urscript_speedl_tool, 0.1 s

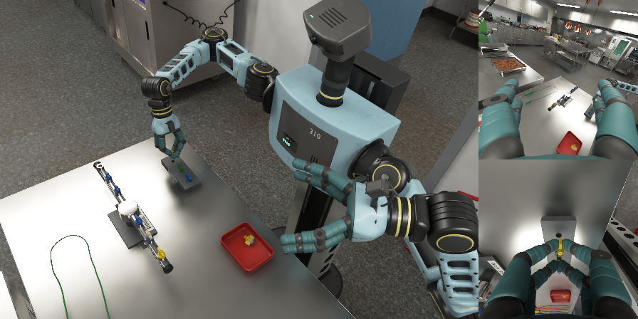R -166 823 849, 18 95 -25, 80 0 59, 0, tips 19 -5 130, 19 12 130, -19 5 130, -19 -5 130. L 118 447 354, -95 19 25, 20 -24 95, 112, tips 19 66 131, 19 -66 131, -19 -66 131, -19 66 131. Base. Camera 1738, 4 70 71, 100 -6 0

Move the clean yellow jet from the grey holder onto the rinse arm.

speedl(in_tool([0.000, 0.000, 0.000, 0.00, 0.00, 0.00]), a=5) # right
rq_move(255) # right
set_thumb([0.000, 0.000, 0.000]) # right
set_index([0.000, 0.000, 0.000]) # right
set_middle([0.000, 0.000, 0.000]) # right
set_ring([0.000, 0.000, 0.000]) # right
speedl(in_tool([0.000, 0.000, 0.000, 0.00, 0.00, 0.00]), a=5) # left
rq_move(0) # left
set_thumb([0.000, 0.000, 0.000]) # left
set_index([0.000, 0.000, 0.000]) # left
set_middle([0.000, 0.000, 0.000]) # left
set_ring([0.000, 0.000, 0.000]) # left
set_base([0.000, 0.000, 0.00])
